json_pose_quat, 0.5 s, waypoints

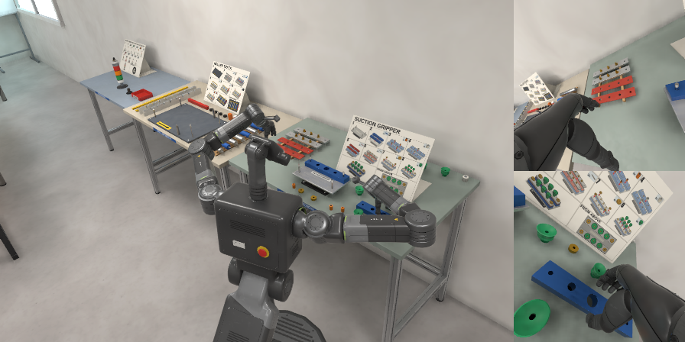R 446 -359 897, 0 0 -100, 94 -34 0, 54, tips 15 12 125, 21 81 126, 4 82 125, -12 82 122, -27 84 109. L 620 262 1045, 0 0 -100, -100 -9 0, 96, tips 15 12 123, 21 -106 124, 4 -106 125, -13 -107 122, -28 -104 102. Base. Camera -957 -631 2066, 70 44 -55, 47 -88 -11
{"right": {"position": [0.446, -0.359, 0.897], "rotation": [0.001, -0.819, -0.573, 0.001], "gripper": 0.054, "thumb": [0.015, 0.012, 0.125], "index": [0.021, 0.081, 0.126], "middle": [0.004, 0.082, 0.125], "ring": [-0.012, 0.082, 0.122], "little": [-0.027, 0.084, 0.109]}, "left": {"position": [0.620, 0.262, 1.045], "rotation": [0.000, -0.738, 0.675, 0.000], "gripper": 0.096, "thumb": [0.015, 0.012, 0.123], "index": [0.021, -0.106, 0.124], "middle": [0.004, -0.106, 0.125], "ring": [-0.013, -0.107, 0.122], "little": [-0.028, -0.104, 0.102]}, "base": [0.000, 0.000, 0.000]}

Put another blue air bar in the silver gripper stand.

{"right": {"position": [0.446, -0.359, 0.873], "rotation": [0.002, -0.819, -0.573, 0.003], "thumb": [0.015, 0.011, 0.125], "index": [0.021, 0.082, 0.126], "middle": [0.004, 0.083, 0.125], "ring": [-0.012, 0.083, 0.122]}, "left": {"position": [0.620, 0.263, 1.045], "rotation": [0.001, -0.738, 0.675, -0.001]}, "base": [-0.001, 0.000, 0.000]}
